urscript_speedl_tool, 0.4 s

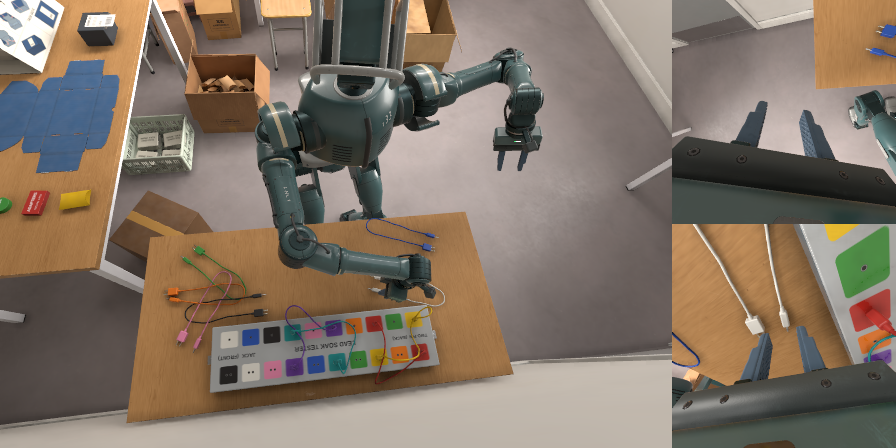R 186 974 231, -23 97 5, -22 -1 -98, 32. L 545 788 548, 25 93 -27, -93 30 19, 42. Base. Camera 1045, 4 91 41, 100 -4 0

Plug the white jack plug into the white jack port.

speedl(in_tool([0.003, 0.002, 0.066, 0.00, -0.47, 0.00]), a=5) # right
rq_move(180) # right
speedl(in_tool([0.000, 0.000, 0.000, 0.00, 0.00, 0.00]), a=5) # left
rq_move(157) # left
set_base([0.000, 0.000, 0.000])
